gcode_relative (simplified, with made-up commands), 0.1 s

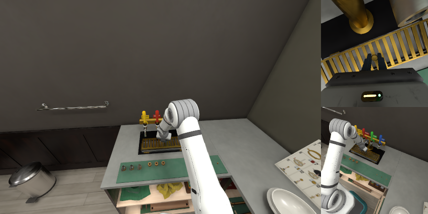R 638 211 75, 34 -2 -94, -7 -100 0, 18. Base. Camera 13 162 806, 84 11 -53, 13 -99 0

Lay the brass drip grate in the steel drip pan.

G91 G1 X1.1 Y-0.1 Z-2.1 A-0.6 B1.0 C0.0 S0.2
